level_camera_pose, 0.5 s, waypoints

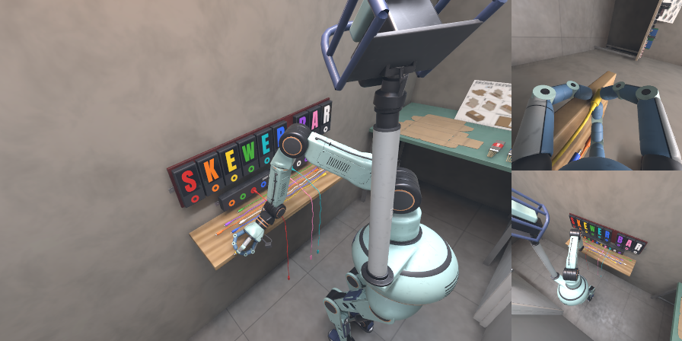R -170 860 650, -71 48 -51, -56 -83 1, 15, tips 0 -16 133, 12 7 133, -13 8 133. Base. Camera 1661, -6 56 83, 99 10 0
R457715412429548449444417501015t500500500i500500500m500500500 B500500500

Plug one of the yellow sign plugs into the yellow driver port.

R458712412429548449444417501000t500505498i493495496m506496497
